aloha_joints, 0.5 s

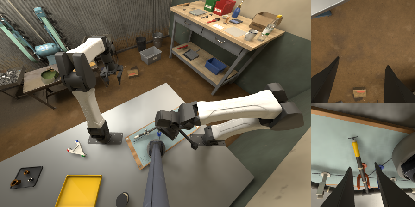R joints 87 -17 132 49 98 28, 74 -82 60, 15 25 -96, -85 53 1, 37. L joints 1 26 76 80 90 1, 398 293 110, -2 1 -100, 0 100 1, 75. Camera -91 1 631, 54 1 -84, 2 -100 0
[0.021, 0.448, 1.321, 1.390, 1.576, 0.023, 1.00, 1.518, -0.290, 2.304, 0.861, 1.708, 0.489, 0.49]

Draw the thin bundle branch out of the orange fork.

[0.021, 0.448, 1.321, 1.390, 1.576, 0.023, 1.00, 1.510, -0.256, 2.394, 0.756, 1.710, 0.490, 0.49]
